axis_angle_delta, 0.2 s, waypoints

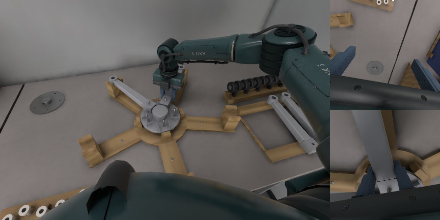R 554 -154 67, 0 0 -100, -59 -81 0, 35. L 386 388 424, 0 0 -100, 0 100 0, 110. Base. Head -15 49. Camera 105 -20 527, 63 -17 -76, -26 -97 0

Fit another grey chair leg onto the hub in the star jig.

right rotation: -0.58 -0.81 0.06 0.2; gripper: 4.8
base: 0.0 0.0 0.0
head: 0.2 -0.1
